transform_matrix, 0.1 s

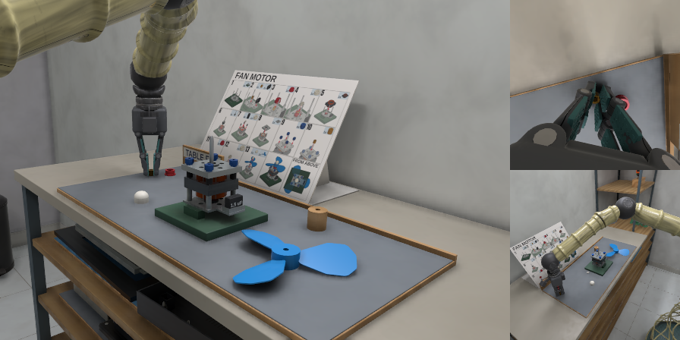R 866 147 34, 0 0 -100, 68 -73 0, 11. Camera 52 -647 326, 83 50 -26, 52 -85 3
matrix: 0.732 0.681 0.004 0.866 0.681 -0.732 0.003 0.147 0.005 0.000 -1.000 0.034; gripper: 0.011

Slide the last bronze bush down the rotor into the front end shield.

matrix: 0.732 0.681 0.003 0.865 0.681 -0.732 0.003 0.144 0.005 0.000 -1.000 0.054; gripper: 0.008
